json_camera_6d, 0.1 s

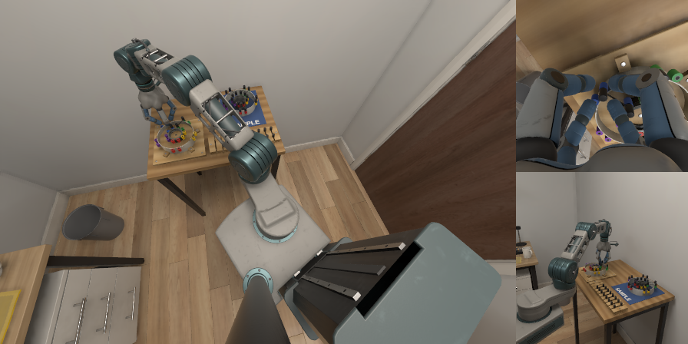R -429 -241 789, -6 50 87, 58 73 -37, 30, tips 0 -26 157, 25 0 157, 0 24 156, -25 0 158. Base. Camera 651, 0 -46 -89
{"arm": {"position": [-0.429, -0.241, 0.789], "rotation": [0.814, -0.478, 0.331, 0.578, 0.725, -0.374], "gripper": 0.030, "thumb": [0.000, -0.026, 0.157], "index": [0.025, 0.000, 0.157], "middle": [0.000, 0.024, 0.156], "ring": [-0.025, 0.000, 0.158]}, "base": [0.000, 0.000, 0.000]}

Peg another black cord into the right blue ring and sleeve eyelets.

{"arm": {"position": [-0.428, -0.241, 0.788], "rotation": [0.816, -0.475, 0.329, 0.575, 0.727, -0.376], "gripper": 0.036, "thumb": [0.000, -0.029, 0.158], "index": [0.029, 0.000, 0.157], "middle": [0.000, 0.029, 0.158], "ring": [-0.029, 0.000, 0.158]}, "base": [0.000, 0.000, 0.000]}
